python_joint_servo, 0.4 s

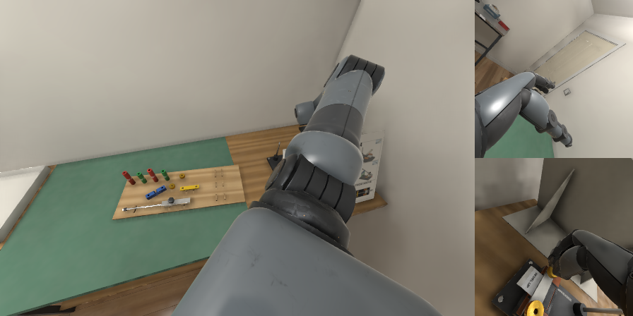R joints 17 108 -95 61 -41 80 -30, 90 -698 912, -2 1 -100, -83 56 2, 0, tips 23 53 116, 25 60 124, 6 56 122, -14 43 56. L joints -46 80 68 136 -122 34 -40, 484 277 1348, 75 -67 -2, -66 -74 11, 96, tips 17 13 122, 29 -106 123, 6 -107 125, -18 -107 121. Torso joints 724. Base. Head -57 48. Camera 92 -66 1477, 37 -56 -74, -83 -55 0
right.servo_j([0.301, 1.884, -1.657, 1.066, -0.714, 1.388, -0.527])
right.gripper.move(0.000)
right.move_thumb(0.023, 0.053, 0.116)
right.move_index(0.025, 0.060, 0.124)
right.move_middle(0.006, 0.056, 0.122)
right.move_ring(-0.014, 0.043, 0.056)
left.servo_j([-0.798, 1.396, 1.188, 2.382, -2.126, 0.587, -0.699])
left.gripper.move(0.096)
left.move_thumb(0.017, 0.013, 0.122)
left.move_index(0.029, -0.106, 0.123)
left.move_middle(0.006, -0.107, 0.125)
left.move_ring(-0.018, -0.107, 0.121)
torso.move(0.724)
base.move(0.000, 0.000, 0.000)
head.move(-0.988, 0.832)

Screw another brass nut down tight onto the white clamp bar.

right.servo_j([0.306, 1.881, -1.650, 1.055, -0.716, 1.394, -0.529])
right.gripper.move(0.006)
right.move_thumb(0.017, 0.031, 0.122)
right.move_index(0.025, 0.067, 0.125)
right.move_middle(0.006, 0.067, 0.123)
right.move_ring(-0.014, 0.042, 0.063)
left.servo_j([-0.795, 1.403, 1.183, 2.379, -2.133, 0.588, -0.692])
head.move(-0.986, 0.831)
